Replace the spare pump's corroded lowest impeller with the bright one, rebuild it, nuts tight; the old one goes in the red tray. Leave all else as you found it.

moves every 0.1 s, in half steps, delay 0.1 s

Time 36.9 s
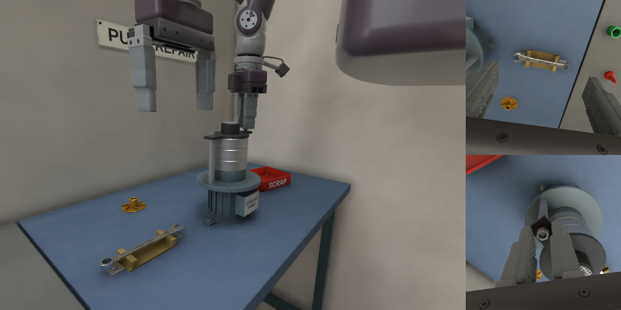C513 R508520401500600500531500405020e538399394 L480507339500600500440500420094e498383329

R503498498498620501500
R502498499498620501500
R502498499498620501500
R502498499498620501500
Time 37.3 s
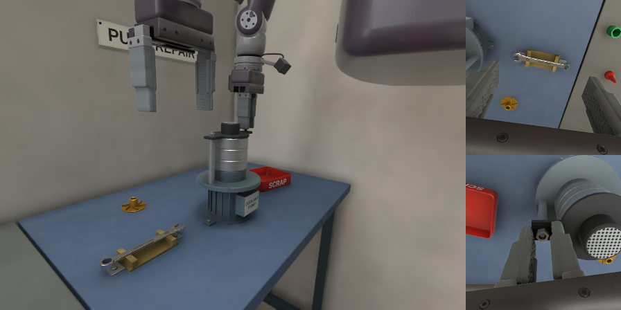C513 R508520401500600500445500416020e538399394 L480507339500600500440500420094e498383329

R503498501498620501500
R503498501500620500500
R502498499500620500500
R502500499498620501500
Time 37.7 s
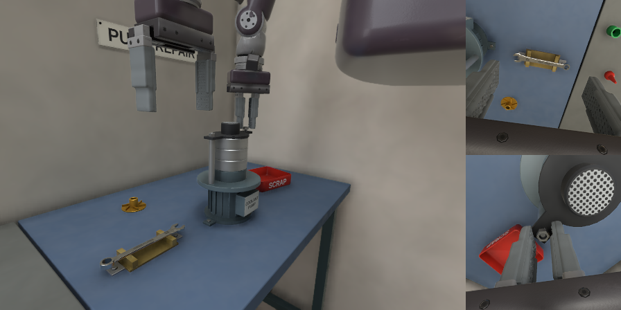C513 R508520402500600500400500490020e538399394 L480507339500600500440500420094e498383329

R503500498498620501500
R504498500498620501500
R503498501498620501500
R502498499500620500500
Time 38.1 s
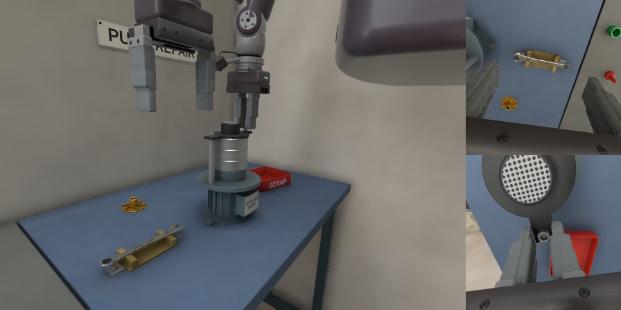C513 R508520401500600500430500572020e538400394 L480507339500600500440500420094e498383329

R502498499500612500500
R502498499500570500500
R503498501500526500500
hold
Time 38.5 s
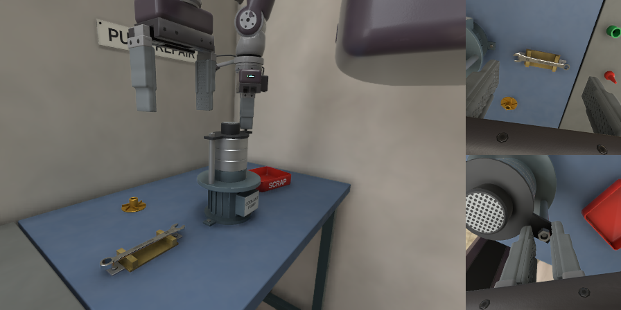C513 R508520401500600500498500600020e538400394 L480507339500600500440500420094e498383329

hold
R502500499500494500480
R502500499500480500500
R502498499500442500500
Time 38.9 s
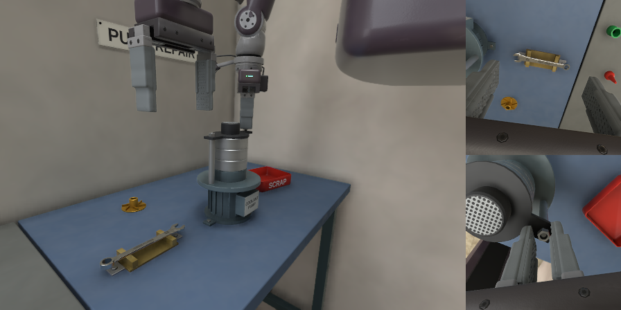C513 R508520402500600500498500600012e538400394 L480507339500600500440500420094e498383329

R502498499501404502500
R502498499501386502500
R502498499502382499500
R502498499502382499500
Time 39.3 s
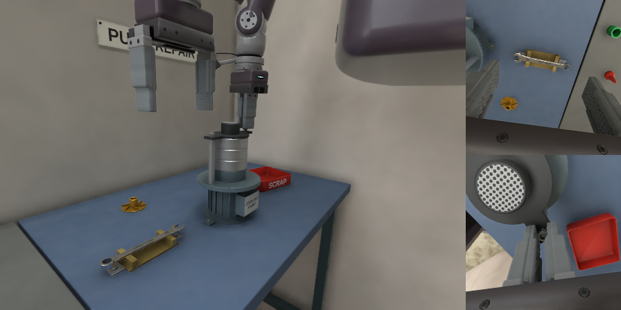C513 R508520402500600500441500581011e538399394 L480507339500600500440500420094e498383329

R502498499500382500500
R502498499500380500500
R502498499500380500500
R502498499502382499500
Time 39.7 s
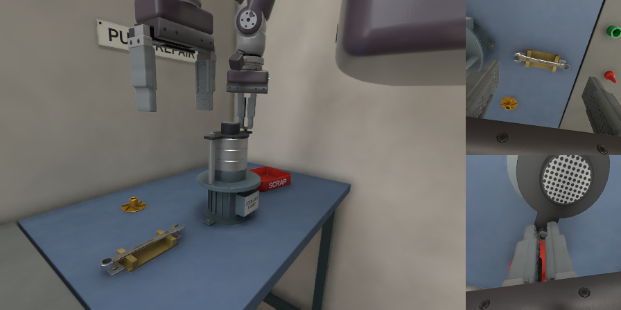C513 R508520401500600500400500505011e538399394 L480507339500600500440500420094e498383329

R502498499502382499500
R502500499500382500500
R502500499500382500500
R502498499500382500500
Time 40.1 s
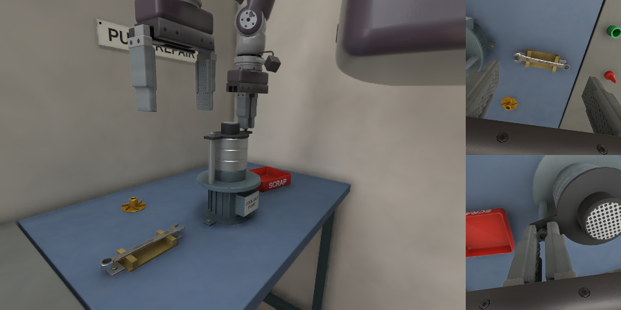C513 R508520401500600500432500426011e538399394 L480507339500600500440500420094e498383329

R502498499502382499500
R502498499502382499500
R502498499500382500500
R502498499500382500500
